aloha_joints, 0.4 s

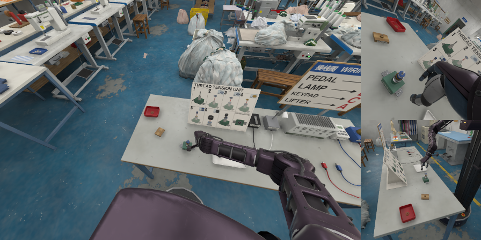R joints 54 20 -103 94 14 -55 76, 433 52 120, 0 0 -100, 89 46 0, 24, tips 13 14 104, 13 64 105, 6 37 62, -9 35 55, -18 33 50. Torso joints 871. Base. Camera 118 25 781, 52 21 -82, 37 -93 0
[0.947, 0.346, -1.800, 1.646, 0.242, -0.967, 1.332, 0.29, 0.013, 0.014, 0.104, 0.013, 0.064, 0.105, 0.006, 0.037, 0.062, -0.009, 0.035, 0.055, -0.018, 0.033, 0.050, 0.871, 0.000, 0.000, 0.000]

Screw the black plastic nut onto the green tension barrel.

[0.853, 0.500, -1.755, 1.642, 0.125, -1.001, 1.521, 0.30, 0.013, 0.014, 0.104, 0.013, 0.064, 0.105, 0.006, 0.037, 0.062, -0.009, 0.034, 0.055, -0.017, 0.033, 0.049, 0.871, 0.000, 0.000, 0.000]
